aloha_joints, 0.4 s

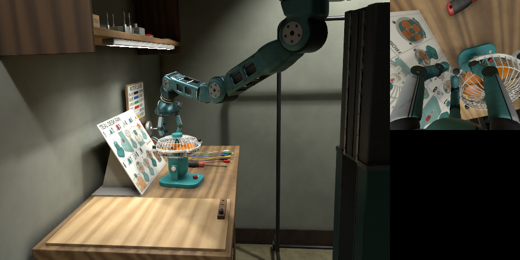R joints 46 55 47 -12 -64 -162, 504 -468 170, 0 0 -100, -46 89 0, 28, tips 0 -22 152, 19 11 152, -19 11 152. Torso joints 772. Base. Camera 383 1102 495, 1 -98 -19, -100 0 -3
[0.803, 0.962, 0.819, -0.209, -1.113, -2.821, 0.19, 0.000, -0.022, 0.152, 0.019, 0.011, 0.152, -0.019, 0.011, 0.152, 0.772, 0.000, 0.000, 0.000]

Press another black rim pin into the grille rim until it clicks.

[0.802, 0.964, 0.819, -0.212, -1.117, -2.818, 0.16, 0.000, -0.019, 0.152, 0.016, 0.010, 0.152, -0.016, 0.010, 0.152, 0.772, 0.000, 0.000, 0.000]
